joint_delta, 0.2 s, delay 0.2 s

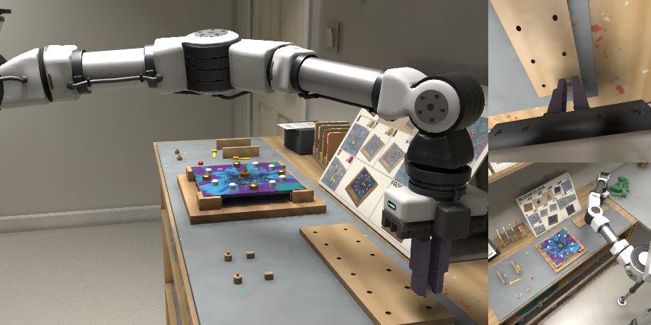R joints 29 96 100 60 80 84 31, 581 -565 873, 0 -1 -100, 87 -49 0, 11. Torso joints 616. Base. Camera 42 -823 1182, 65 71 -27, 74 -67 0

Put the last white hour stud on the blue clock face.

R333537483705491494464489 B500500500
